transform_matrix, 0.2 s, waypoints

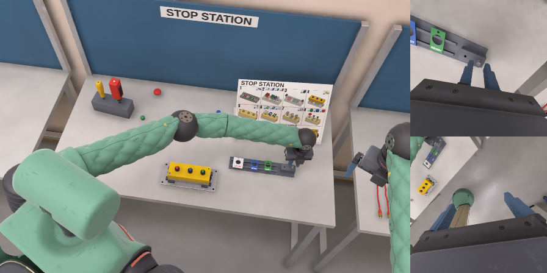R 604 -534 649, 0 0 -100, 0 -100 0, 110. L 898 -288 65, 0 0 -100, 61 -79 0, 24. Base. Camera 1 -429 1525, 45 31 -84, 59 -80 2
right matrix: 1.000 -0.001 -0.002 0.604 -0.001 -1.000 0.002 -0.534 -0.002 -0.002 -1.000 0.649; gripper: 0.110
left matrix: 0.790 0.614 -0.001 0.898 0.614 -0.790 0.000 -0.288 -0.001 -0.001 -1.000 0.065; gripper: 0.024
base: 0.000 0.000 0.000

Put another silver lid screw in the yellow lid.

right matrix: 1.000 0.000 -0.003 0.605 0.000 -1.000 0.000 -0.533 -0.003 0.000 -1.000 0.650
left matrix: 0.789 0.614 -0.001 0.897 0.614 -0.789 0.000 -0.291 -0.001 -0.001 -1.000 0.058
